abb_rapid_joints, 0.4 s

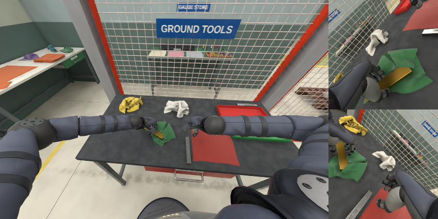R joints 63 72 -88 137 30 -72 83, 424 -263 958, 1 0 -100, 99 -13 1, 30, tips 15 24 124, 21 69 125, 4 69 125, -13 70 122, -28 72 109. L joints 81 15 -115 85 53 -32 47, 548 -52 869, 0 0 -100, -68 74 0, 27, tips 15 -26 124, 21 -68 125, 4 -68 125, -13 -68 121, -28 -65 109. Torso joints 766. Base. Head -15 45. Camera 129 -21 1479, 68 -18 -71, -26 -97 0
T_ROB_R: MoveAbsJ [63.5,72.5,-88.0,136.5,29.7,-72.0,82.7], vmax, fine, tool0;
T_ROB_R: g_MoveTo 30.1;
T_ROB_R: Set_thumb [14.9,24.3,124.4];
T_ROB_R: Set_index [20.8,69.3,125.3];
T_ROB_R: Set_middle [3.8,69.4,125.5];
T_ROB_R: Set_ring [-12.6,69.9,121.8];
T_ROB_R: Set_little [-27.7,71.7,108.9];
T_ROB_L: MoveAbsJ [81.3,14.9,-114.8,84.5,53.4,-31.6,47.2], vmax, fine, tool0;
T_ROB_L: g_MoveTo 26.8;
T_ROB_L: Set_thumb [15.0,-26.1,123.7];
T_ROB_L: Set_index [21.2,-67.8,125.0];
T_ROB_L: Set_middle [3.7,-68.1,124.9];
T_ROB_L: Set_ring [-12.7,-68.3,121.2];
T_ROB_L: Set_little [-27.7,-65.2,109.4];
Set_torso [765.6];
Set_base [0.0,0.0,0.0];
Set_head [-14.9,45.0];

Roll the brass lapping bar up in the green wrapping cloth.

T_ROB_R: Set_thumb [15.3,23.6,124.0];
T_ROB_R: Set_index [20.9,69.7,125.1];
T_ROB_R: Set_middle [4.2,70.0,125.3];
T_ROB_R: Set_ring [-13.0,69.9,121.6];
T_ROB_R: Set_little [-27.5,71.5,108.8];
T_ROB_L: MoveAbsJ [81.5,15.1,-114.8,84.7,53.6,-31.7,47.1], vmax, fine, tool0;
T_ROB_L: g_MoveTo 11.1;
T_ROB_L: Set_thumb [19.0,-60.9,110.7];
T_ROB_L: Set_index [20.2,-47.9,119.0];
T_ROB_L: Set_middle [4.5,-57.0,121.8];
T_ROB_L: Set_ring [-11.9,-64.2,120.4];
T_ROB_L: Set_little [-27.7,-63.0,109.4];
Set_base [-0.1,0.0,0.0];
Set_head [-14.8,45.1];
